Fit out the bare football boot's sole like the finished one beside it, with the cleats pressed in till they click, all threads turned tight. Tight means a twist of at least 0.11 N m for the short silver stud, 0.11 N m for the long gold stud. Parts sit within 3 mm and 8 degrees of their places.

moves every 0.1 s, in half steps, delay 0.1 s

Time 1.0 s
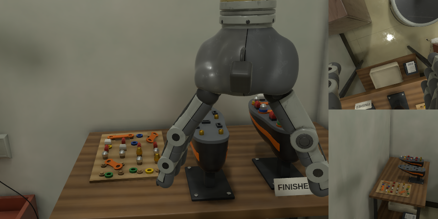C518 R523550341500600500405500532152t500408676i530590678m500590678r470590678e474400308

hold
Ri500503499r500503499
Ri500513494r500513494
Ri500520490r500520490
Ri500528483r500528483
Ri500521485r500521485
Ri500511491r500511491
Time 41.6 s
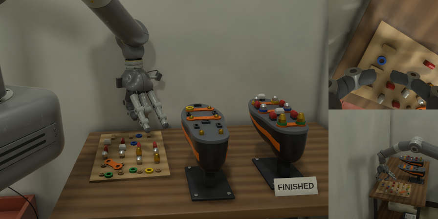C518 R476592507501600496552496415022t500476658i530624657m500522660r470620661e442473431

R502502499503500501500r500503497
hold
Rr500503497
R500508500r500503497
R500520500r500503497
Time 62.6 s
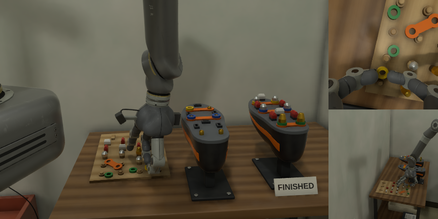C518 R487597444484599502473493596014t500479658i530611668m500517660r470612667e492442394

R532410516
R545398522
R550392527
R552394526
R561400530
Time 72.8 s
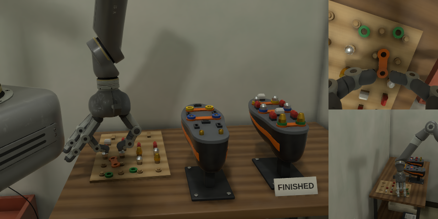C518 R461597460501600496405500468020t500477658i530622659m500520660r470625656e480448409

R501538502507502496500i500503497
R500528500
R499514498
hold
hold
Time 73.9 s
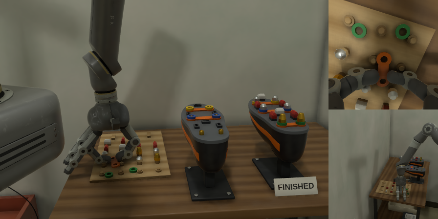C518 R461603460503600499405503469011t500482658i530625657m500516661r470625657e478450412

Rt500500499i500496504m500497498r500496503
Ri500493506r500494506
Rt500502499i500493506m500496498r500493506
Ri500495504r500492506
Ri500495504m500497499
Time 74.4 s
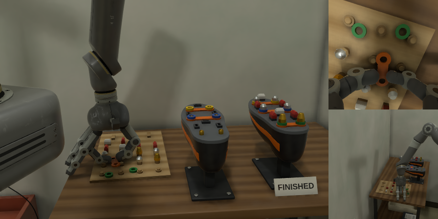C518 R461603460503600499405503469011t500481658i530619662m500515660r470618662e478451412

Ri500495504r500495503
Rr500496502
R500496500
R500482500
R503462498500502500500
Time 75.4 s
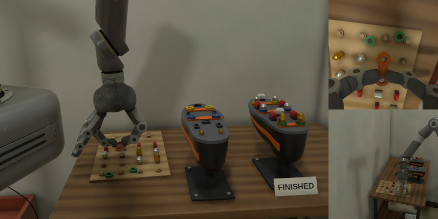C518 R471586454500600498400500499010t500481658i530613666m500515660r470610667e483435396

R587420447502576508500
R587420447502578508500
R586422446504578507500
R592432443504578507500
R597448440506578506500
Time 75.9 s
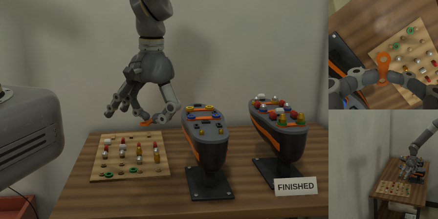C518 R495564440494600505425492566010t500481658i530613666m500515660r470610667e485420370

R605472437506578503500e505480437
R605494435506576503500e513492451
R596506438505568501500e513498467
R581512449504558500500e511502480
R548522470503534498500
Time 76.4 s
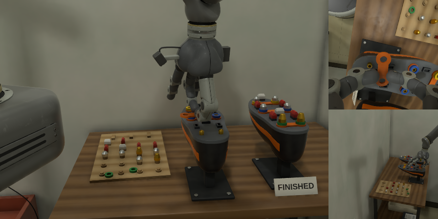C518 R522559423498599514486485598010t500481658i530613666m500515660r470610667e488417358

R517530490502512499500
R500522500
R498508501
hold
hold
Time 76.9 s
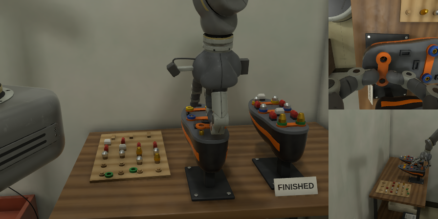C518 R526564420499599516497484599010t500481658i530613666m500515660r470610667e490419358

R501500502499498498500
R500502500501498497500
R500502500501500497500
R500502500501500497500
R500502500501500497500
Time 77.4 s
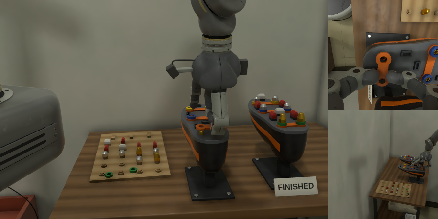C518 R526565420501599516496484599010t500481658i530613666m500515660r470610667e490419359

R498502501501500497500
R498502501501498497500
R500504500501498497500
R502506499501500497500
R499508498
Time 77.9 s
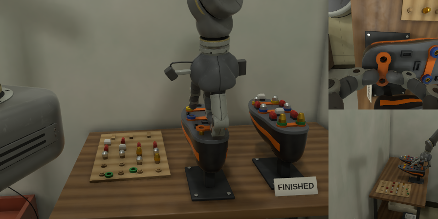C518 R526566421503599517494483598010t500481658i530613666m500515660r470610667e489419360

R499510498
R500510500
R501506502
hold
hold
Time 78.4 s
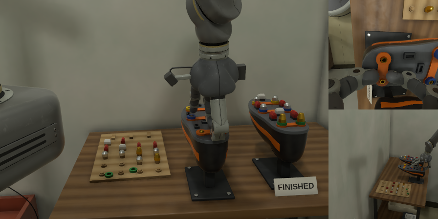C518 R526568420504598517495483598010t500481658i530613666m500515660r470610667e490420361

hold
Rt500501500m500498499
Rt500501500m500499500
Rt500498500m500502500
Rt500497500m500503500
Rt500496500m500504500
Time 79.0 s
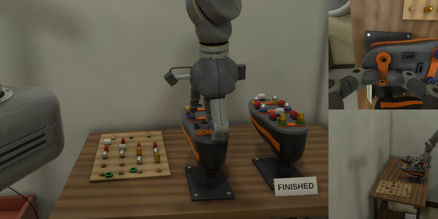C518 R526568420504598517495483598012t500481658i530613666m500516660r470610667e490420361

Ri500503498m500504500r500503498
hold
hold
R500490500t500497500i500503497m500502500r500506496
R499472498i500505495r500507495
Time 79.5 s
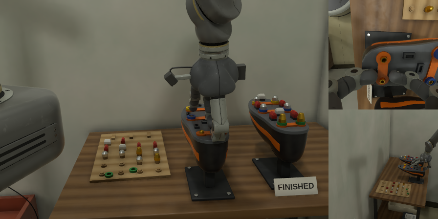C518 R526567420504599517495483598019t500478658i530616664m500520660r470613665e490419360

R488460503500488500500t500498500i500505496r500509494
R465462511498466501500i500504496r500506495
R438474520495442503500i500505496r500504497
R415486528491420505500i500506494r500501499
R401500532490406506500r500504496
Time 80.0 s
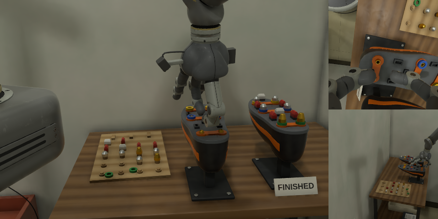C518 R516559423498599515463486592023t500475658i530621661m500521660r470621660e486416357

R399514533489402504500t500501500r500503497
R403530533489400502500i500505496r500503497
R410550531489400502500i500505496r500504496
R413562529490402499500
R414568527491404496500
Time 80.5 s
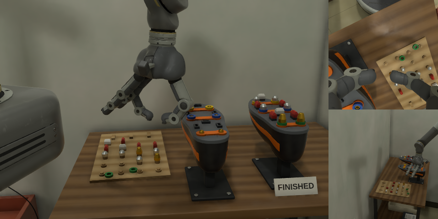C518 R489567432490599496403491524022t500476658i530623659m500522660r470622660e491425372

R411568526492404493500r500503497
R412566528493402492500
R417562525496408493500
R424558521498416492500
R443550514499438494500
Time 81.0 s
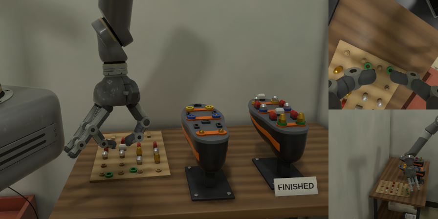C518 R466585438505599486422495438022t500476658i530625657m500522660r470621660e483437397

R472542507501468497500
R492528502502490499500r500503497
R500512500
hold
Rr500503497
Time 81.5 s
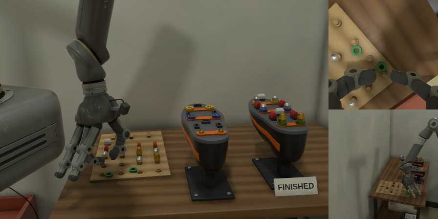C518 R461594440510599488438497422022t500476658i530625657m500522660r470620661e480441404

hold
R500506500
R498520501r500503497e509518508
R498532501e509526516
R501536502501500502500r500503497e504526519
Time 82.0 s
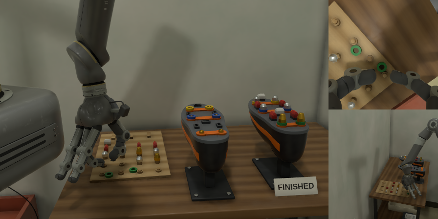C518 R460596440510599488437497422022t500476658i530625657m500522660r470618662e482445405

R500532500r500503497e500522516
R500524500r500503497
R500514500
Rr500505496
Rr500506495
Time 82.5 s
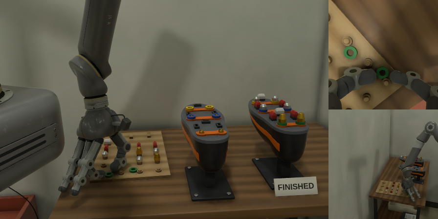C518 R460603440509599488437497422022t500476658i530625657m500522660r470615665e481449408

Rt500504500m500495500r500509492
R500500500t500505500
Rm500495500
Rt500504500m500494499
Rt500499500m500498499
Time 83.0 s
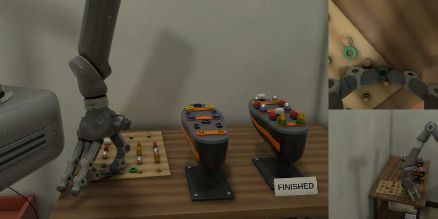C518 R460603440510599488437497422014t500480658i530625657m500517661r470620661e481449408

Rt500500499i500498502m500497498r500502498
Ri500496504r500499500
Rt500502499i500494505m500496499r500498501
Ri500495504m500497499r500499501
Ri500496503
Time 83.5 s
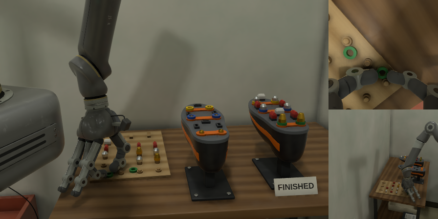C518 R460603440510599488437497422014t500479658i530620661m500516660r470615665e481449408

Ri500495504
R500498500
R500482500i500496503r500499500
R503460498500502500500
R519442493500504500500
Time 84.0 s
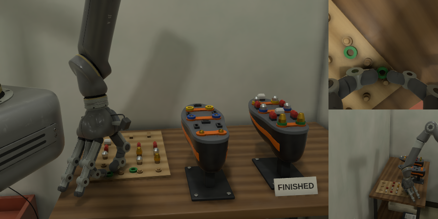C518 R460600440509599488437497422013t500479658i530614666m500516660r470616665e481445406

R537430488500506500500i500499500r500496503
R560420479500512500500
R578412471500516500500i500498501r500495503
R588410468498516501500
R589408470498516501500
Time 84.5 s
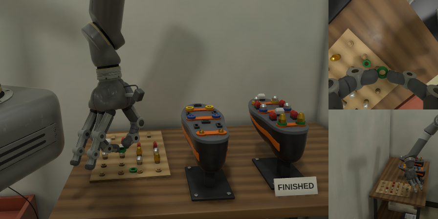C518 R475579435509599488430498429013t500479658i530611667m500516660r470610668e486429385

R590412469498516501500
R596422466500518500500
R608444463500518500500e513480435
R616468461497518499500e527498450
R613492460497516499500
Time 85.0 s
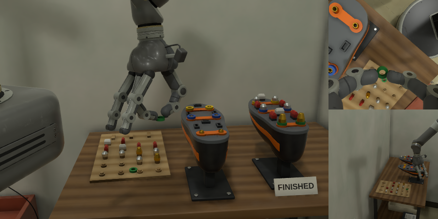C518 R502559425506599487419497441013t500479658i530610668m500516660r470610668e489420365

R596510466500512500500
R556524481500508500500
R522532494
R503522501
hold
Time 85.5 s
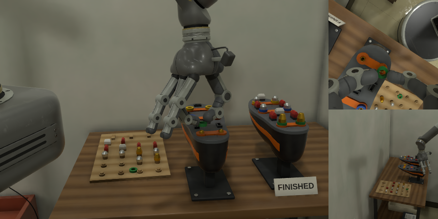C518 R519564420504599486415496448013t500479658i530610668m500516660r470610668e496425363

R499500498
hold
hold
R498502501501500497500
R497506502
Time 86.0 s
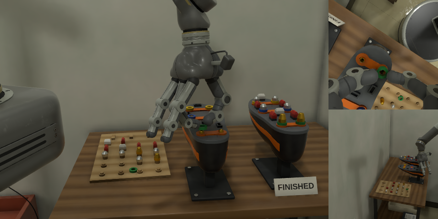C518 R519564419505599486415497448013t500479658i530610668m500516660r470610668e495425364

R498508504502500499500
R499508503502500499500
R500510500
R499510498
R500506500
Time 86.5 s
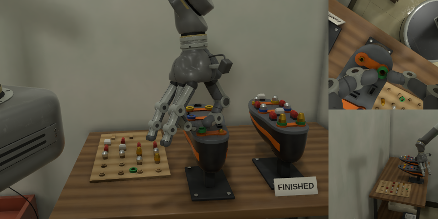C518 R519567420506599487415498448013t500479658i530610668m500516660r470610668e496426365

hold
hold
Rm500498500
Rt500501500m500499500
Rt500499500m500501500
Rt500497500m500502500
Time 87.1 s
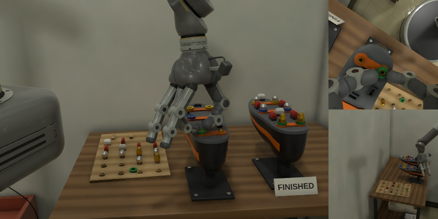C518 R519567420506599487415499448014t500479658i530610668m500516661r470610668e496426365

Rt500496500m500504500
Rt500497500i500505496m500505500r500505496
Rt500499500i500510493r500510493
Ri500511492
R500496500i500508493r500507495
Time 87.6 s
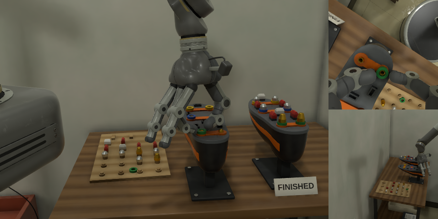C518 R519567420506599487415499448022t500476658i530619662m500521661r470618662e496426365

R500480500i500505496r500506495
R495464503r500505496
R474460515504498502500i500502498
R450468529506496506500
R423490547508492509500i500501499
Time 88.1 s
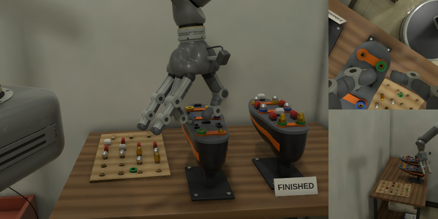C518 R513559423505599489416498446022t500476658i530622660m500522661r470624657e491421362

R404516558511490512500i500503497
R406550557512490514500i500503497
R416576551512490514500i500504496
R423594547512490514500i500503497
R426596545512490514500i500503497
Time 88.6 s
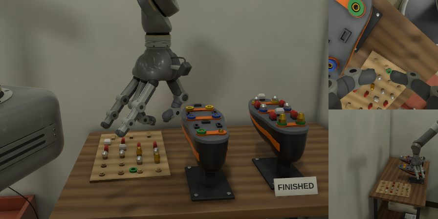C518 R489574438494600499421495438022t500476658i530620661m500522661r470624657e496430374

R433588541512492514500
R442578536511494512500
R465562520508496507500i500503497
R486546508
R498524501i500503497
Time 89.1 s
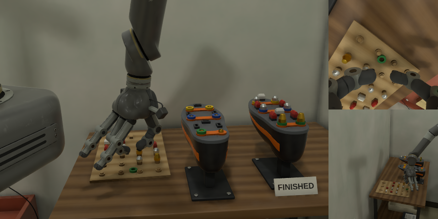C518 R476592446486599506425493434022t500476658i530618663m500522661r470624657e501444386

Ri500507494
hold
Ri500508493
R500502500i500503497
R500512500
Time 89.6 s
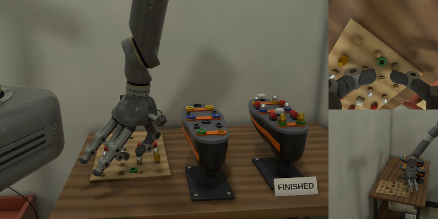C518 R476594446486599507425494434022t500476658i530625657m500522661r470624657e501445387

R500526500501500502500
R500534500
R500534500
R500528500
R499520498
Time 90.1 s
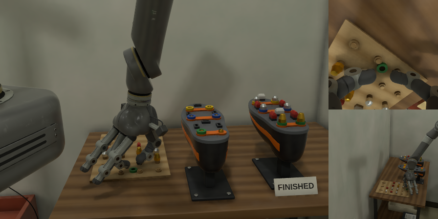C518 R476601446485599507425493434022t500476658i530625657m500522661r470624657e503450391

R500510500
R500502500
hold
Rt500504500m500495500
Rt500505500
Rt500505500m500494500
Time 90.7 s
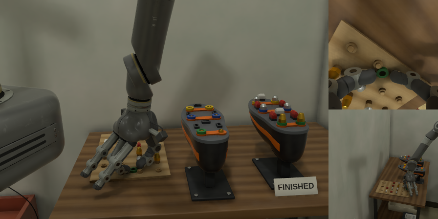C518 R476603446485599507425493434017t500479658i530625657m500518661r470624657e503451391

Rt500504500m500494500
Rt500499499m500498499
Rt500500498i500496503m500496497r500496503
Ri500493506r500493506
Rt500503499i500492506m500496498r500492506
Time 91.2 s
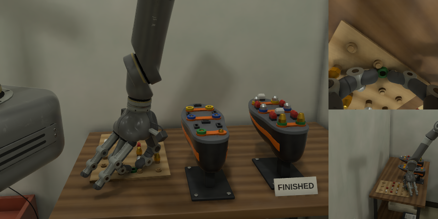C518 R476603446485599507425493434014t500479658i530622659m500516660r470622659e503451391

Ri500493505r500493505
Ri500493505r500493505
hold
R500498500
R500480500i500498502r500498502
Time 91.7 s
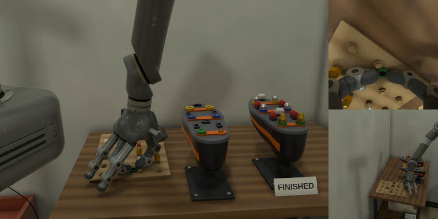C518 R476603446485599507425493434014t500479658i530612666m500516660r470612666e503451391

R502460499
R514440492500502500500
R529426486498506501500
R549410476498510501500
R564398470500514500500
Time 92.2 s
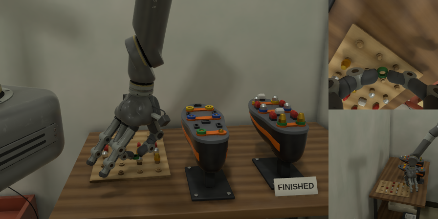C518 R480588444485599507423493436014t500479658i530611668m500516660r470611668e503439378

R569392467501516502500
R572396465499516503500
R584412461498518501500
R597430456498518501500
R609460449498518501500
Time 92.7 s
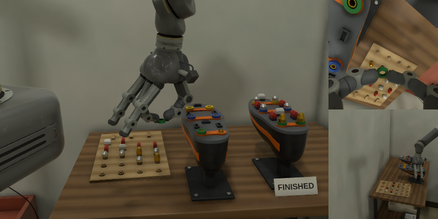C518 R501561434487599510414493449014t500479658i530611668m500516660r470611668e500426353

R616488445500518500500
R609506449500516500500
R592512456500512500500
R556522472500506500500
R522532490
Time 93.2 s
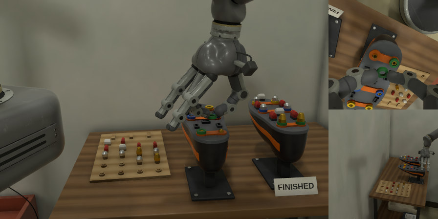C518 R529560421487599511408493461014t500479658i530611668m500516660r470611668e506430343

R504524500499502498500
hold
hold
hold
hold
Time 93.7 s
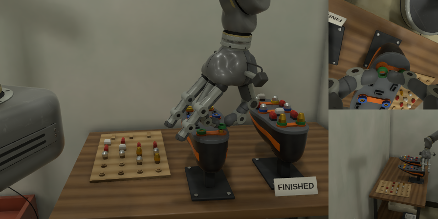C518 R530564420488599511408493462014t500479658i530611668m500516660r470611668e508431344

R498502501501500497500
hold
R497502499500500496500
hold
R498502501501500497500
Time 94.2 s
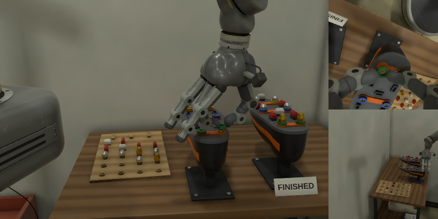C518 R530564420491599511407495462014t500479658i530611668m500516660r470611668e506430345

R500504500501500497500
R500504500501500497500
R498508501501500497500
R498510501
hold
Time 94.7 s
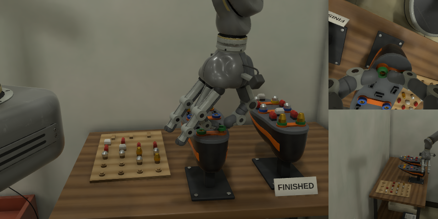C518 R530566420493599512407498462014t500479658i530611668m500516660r470611668e506430346

R500502500
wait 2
Rt500501499m500498499
Rt500499500m500499500
Rt500498500m500502500
Rt500497500m500503500
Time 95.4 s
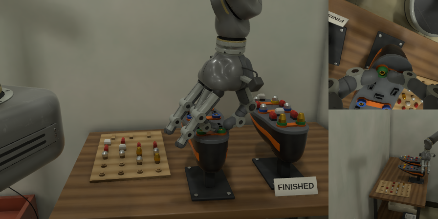C518 R530566420493599512407498462014t500479658i530611668m500516660r470611668e506430346

Rt500497500i500504497m500506500r500504497
Ri500509494r500509494
Ri500510492m500503500r500510492
Ri500509493r500509493
R500492500t500493500i500506495m500507500r500506495
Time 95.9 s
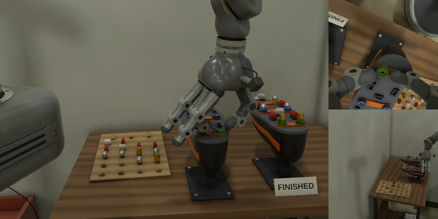C518 R530566420493599512407498462022t500476658i530621660m500522661r470621660e506430346

R500480500t500486502m500515503
R500464500t500484509i500501499m500522515r500501499
R500452500t500475517i500501499m500524516r500502498e482480480
R500454500t500470515m500526512
R500464500t500468509i500502498m500526505
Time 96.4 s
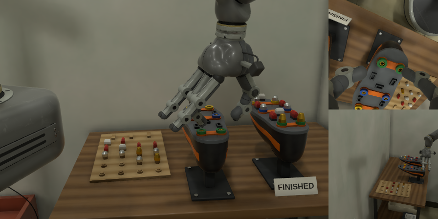C518 R530557420493599512407498462079t500449673i530623659m500552677r470623659e502426342

R500478500t500470503m500527501
Rt500472500m500527500
Rt500483500i500503497m500521499
hold
Rt500495500
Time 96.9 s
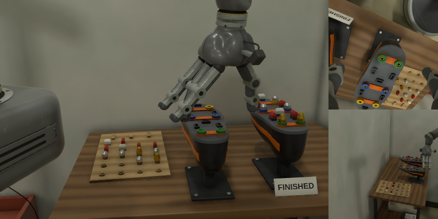C518 R530554420493599512407498462152t500412677i530623659m500589678r470623659e501425341

Rt500495499m500501500
hold
hold
hold
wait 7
R484498512t500508500i500502498m500491500r500502498
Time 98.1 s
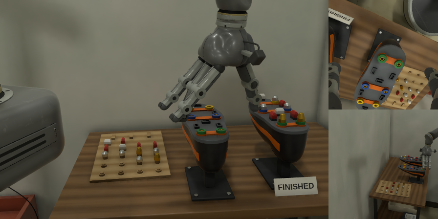C518 R530554420493599512407498462152t500407676i530623659m500591678r470623659e501425341

R464498525497498499500t500512500m500487500
R442498543t500511499m500488500
R424498556496496500500t500509499m500489500
R410498564493496500500t500507499m500488500
R402498570493496500500t500507500m500488500
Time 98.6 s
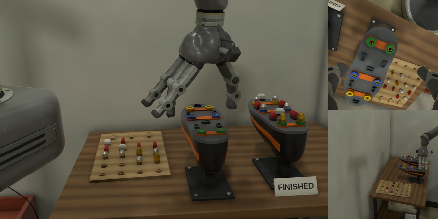C518 R513554432493599508408497460125t500422676i530622660m500571678r470622660e497423353

R400498574495496499500t500507500m500489500
R401504573495496499500t500507500m500488500
R409530566495496499500t500508500m500488500
R420560558493494500500t500508500m500488500
R442590543494494501500t500509500m500488500
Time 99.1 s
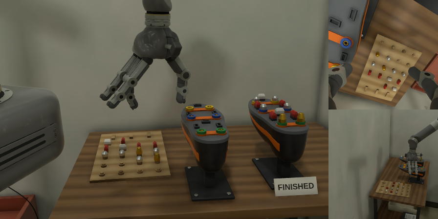C518 R489558450494600502410495457100t500432676i530622660m500555678r470622660e493427375

R463606528496496500500t500509500m500488500
R474604519497496499500t500510500m500488500
R480590514497496499500t500510500m500488500
R488566507t500510500m500488500
R497542502t500509500m500488500
